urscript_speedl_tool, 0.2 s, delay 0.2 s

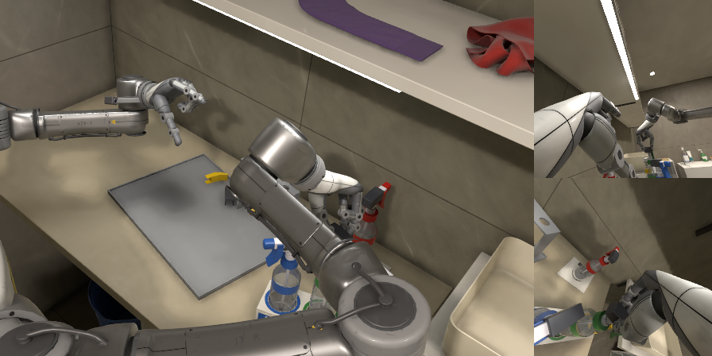R 204 699 722, 27 91 -31, 79 -2 62, 16, tips 16 33 134, 22 65 135, 6 65 135, -11 47 60. L -102 668 1000, 54 27 -80, -46 89 -1, 74, tips 9 10 133, 16 -113 134, 7 -47 81, -11 -43 72. Base. Camera 976, 6 63 78, 99 -10 0

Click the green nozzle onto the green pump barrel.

speedl(in_tool([0.000, 0.001, 0.001, -0.08, -0.09, 0.03]), a=5) # right
rq_move(253) # right
set_thumb([0.000, 0.000, -0.005]) # right
set_index([0.001, -0.011, -0.009]) # right
set_middle([0.000, 0.000, 0.000]) # right
set_ring([0.000, 0.000, 0.000]) # right
speedl(in_tool([0.000, 0.000, 0.000, 0.00, 0.00, 0.00]), a=5) # left
rq_move(72) # left
set_thumb([0.000, 0.000, 0.000]) # left
set_index([0.000, 0.000, 0.000]) # left
set_middle([0.000, 0.000, 0.000]) # left
set_ring([0.000, 0.000, 0.000]) # left
set_base([0.000, 0.000, 0.00])
